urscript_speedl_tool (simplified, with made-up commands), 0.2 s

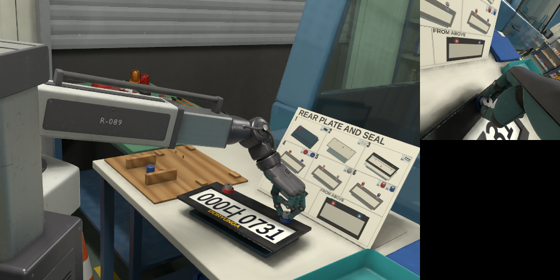R 245 566 1070, 0 100 0, 92 1 -40, 14, tips 14 33 122, 24 62 123, 6 62 123, -8 30 75, -17 31 66. Base. Camera 1444, 3 34 94, 100 -8 0

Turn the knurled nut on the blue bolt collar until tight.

speedl(in_tool([0.002, 0.002, 0.003, 0.00, 0.00, 1.95]), a=5)
rq_move(255)
set_thumb([0.004, 0.005, 0.002])
set_index([0.000, 0.006, 0.001])
set_middle([0.000, 0.000, 0.000])
set_ring([0.000, -0.003, -0.011])
set_little([0.002, 0.001, -0.015])
set_base([0.000, 0.000, 0.00])
